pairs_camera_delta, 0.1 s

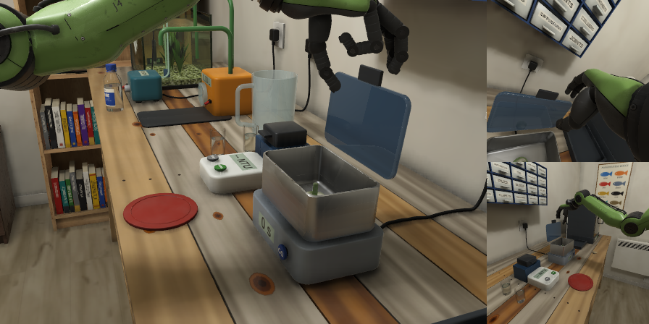R 153 -116 575, 38 86 34, 91 -28 -29, 60, tips 15 9 124, 23 85 125, 6 84 125, -10 40 66. Camera 387, 1 -92 -38

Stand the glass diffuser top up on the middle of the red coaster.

position x=-24 y=+23 z=-1 rotation rx=+0.7 ry=+0.6 rz=+7.0 grip=+1 thumb thumb_x=+0 thumb_y=+0 thumb_z=+0 index index_x=+0 index_y=+0 index_z=+0 middle middle_x=+0 middle_y=+0 middle_z=+0 ring ring_x=+0 ring_y=+0 ring_z=+1
